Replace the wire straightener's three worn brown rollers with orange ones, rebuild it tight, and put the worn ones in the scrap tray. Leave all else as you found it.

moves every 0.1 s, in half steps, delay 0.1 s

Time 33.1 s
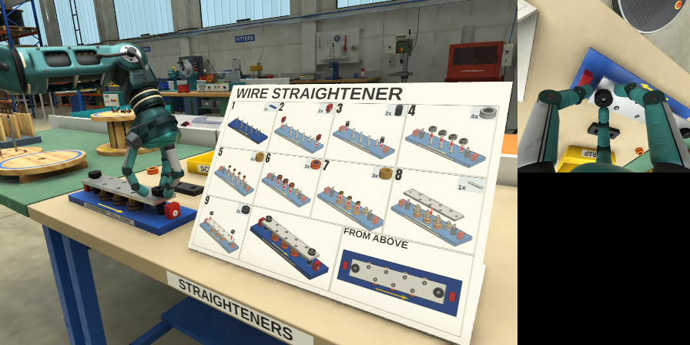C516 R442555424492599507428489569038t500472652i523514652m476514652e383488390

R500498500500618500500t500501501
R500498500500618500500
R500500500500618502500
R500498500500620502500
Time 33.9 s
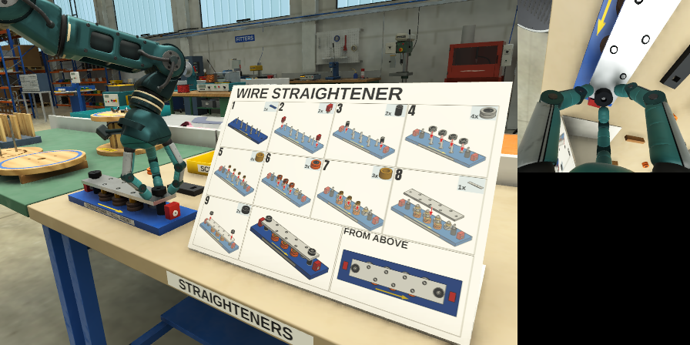C516 R442555424508599506576490564038t500473653i524514652m476514652e402468398

R500500500500620500500
R500500500500618500500
R500500500502618500500
R502500500502618498500
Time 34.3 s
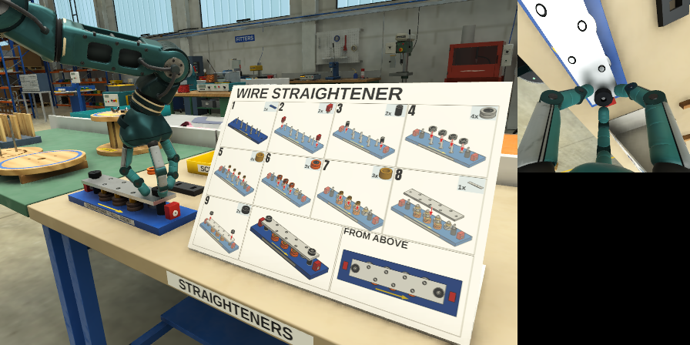C516 R442555424509600498599490486038t500473653i524514652m476514652e400474391

R500502500502620498500
R500502500500620500500
R500500500500620500500
R500500500500618500500
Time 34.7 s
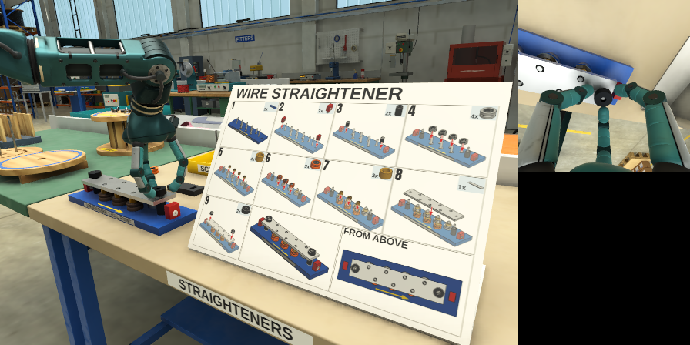C516 R443555424505599492555490417038t500473653i524514652m476514652e392485384

R500502500500618498500
R500502500500618498500
R500500500500616498500
R500500500500602498500
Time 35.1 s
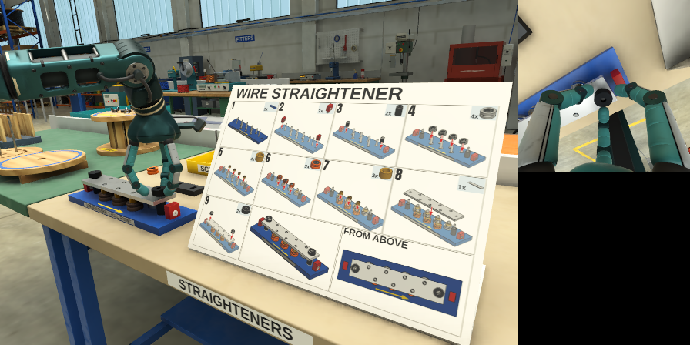C516 R443555424497599490475490404038t500473653i524514652m476514652e383492380

R500500500500582498500
R500500500500548500500
R500500502500518500500
hold
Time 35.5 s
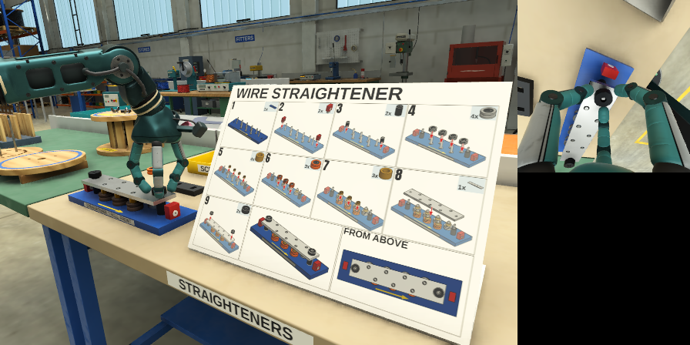C516 R443555424493600493427490433038t500473653i524514652m476514652e378494380

hold
Rt500504500i498499501m501499501
R498500498500498500500t500506500i497498501m503498501
Ri496498500m504498500
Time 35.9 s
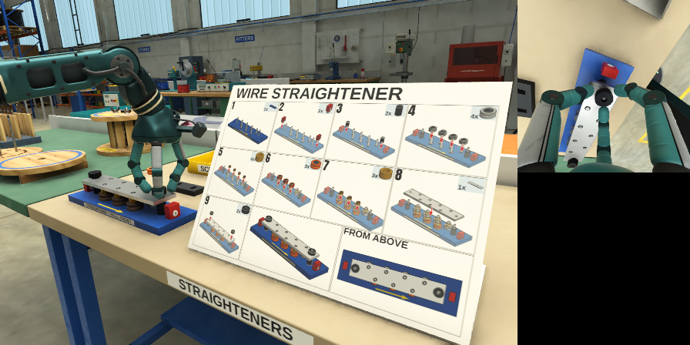C516 R443555424493600493426490433036t500475653i523513653m477513652e378494380

R500498500500498500500t500506500i495497500m505497500
Rt500501500i495497500m505497500
R500500500500494500500t500500499i495497500m505497500
R498500498500470500500t500507497i494497497m505497497
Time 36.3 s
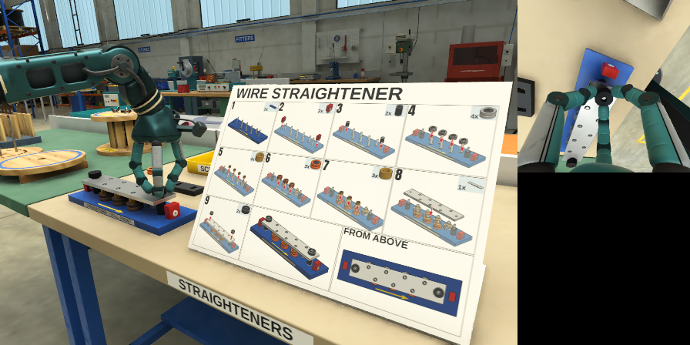C516 R443555424493600493427490432027t500478653i519511653m481511653e378494380

R498500500500440500500t500516493i484491491m516491491
R500500500500412500500t500525488i475485483m525485483
R498500500500392502500t500526486i472484481m527484481
R498498498500382502500m527484481
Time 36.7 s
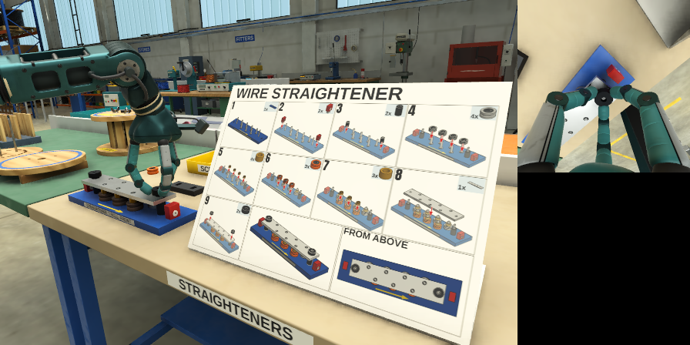C516 R443555424497600491465490407023t500480652i517510652m483510652e380493380

R498498498500380500500i473484481
R498498498502380500500t500524487i473484481m527484482
R498498498500380502500i473484481
R500498498500380502500
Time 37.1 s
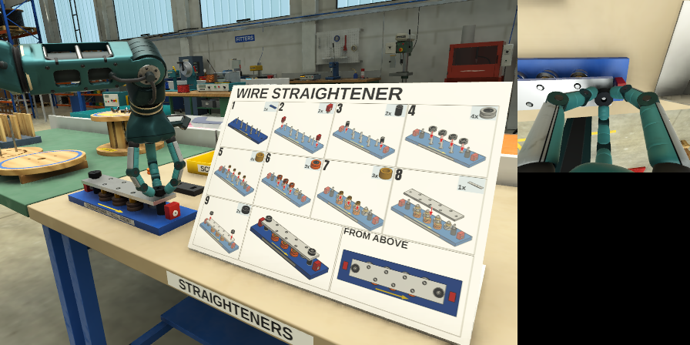C516 R442555424505600492546490412023t500481652i517510652m483510652e388488382

R500498498498380502500
R500498498498380500500
R500498498498382500500
R500498498500382500500
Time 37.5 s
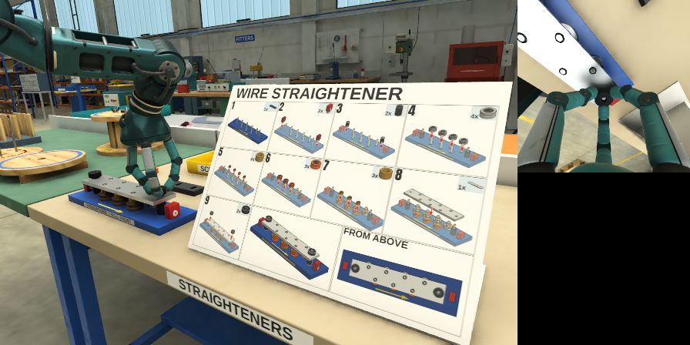C516 R442555424510599498596490475022t500481652i517510652m483510652e398478388

R502498498498380500500
R502498498498380500500
R502498498498380500500
R502498498500382500500
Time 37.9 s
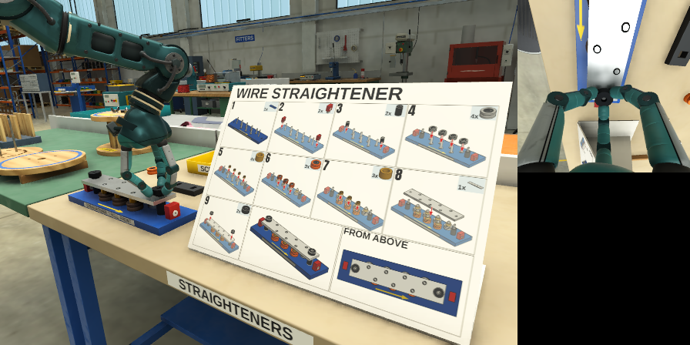C516 R442555424508600506583490555022t500481652i517510652m483510652e403468396

R502498500500382500500
R502498500500382498500
R502498500500380498500
R502498500500380498500
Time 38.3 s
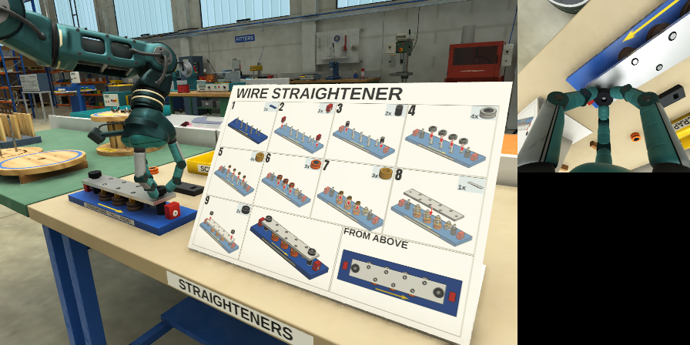C516 R442555424501599510515490598022t500481652i517510652m483510652e396475397

R502498500500380498500
R502498502500382498500
R500498502500382498500
R500498502500382500500i473483481m527483482
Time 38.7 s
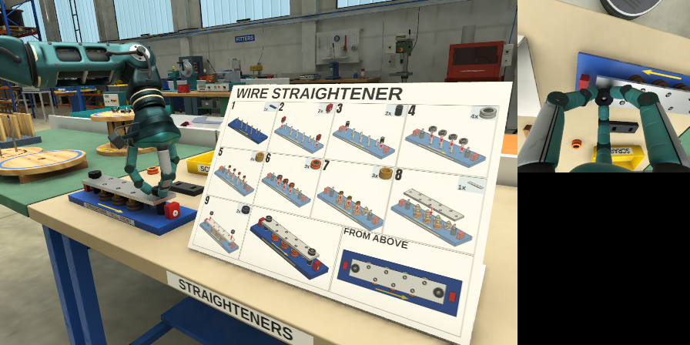C516 R443555424493600507436490577022t500481652i517510652m483510652e386485392

R500498502500380500500
R500500500500382500500
R498500500502384498500t500523488i473483481m527483481
R498498500502398498500i473483481m527483481
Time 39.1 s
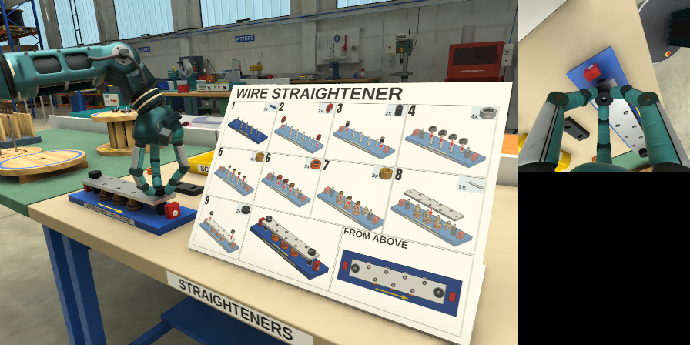C516 R443555424490599500401490504022t500481652i517510652m483510652e379492386

R498498500500418500500i473483481m527483481
R500498500500454500500i473483481m527483481
R500498498500482500500i473483481m527483481
Ri473483481m527483481
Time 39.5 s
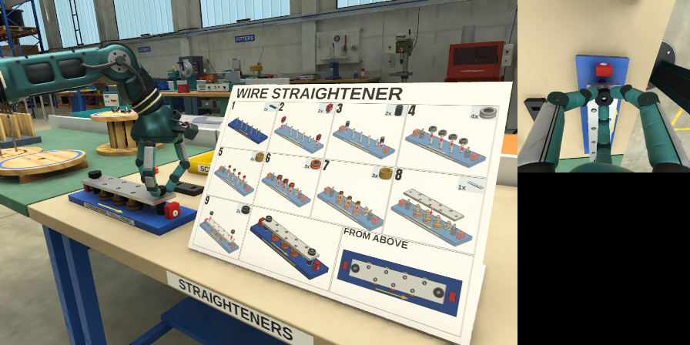C516 R443555424492600496410491458022t500481652i517510652m483510652e377494382

Ri473483481m527483481
Rt500518492i479486487m521487487
Rt500506498i492495497m508495497
R498498500500506500500t500499500i501500500m499500500
R498500498500530500500t500499500
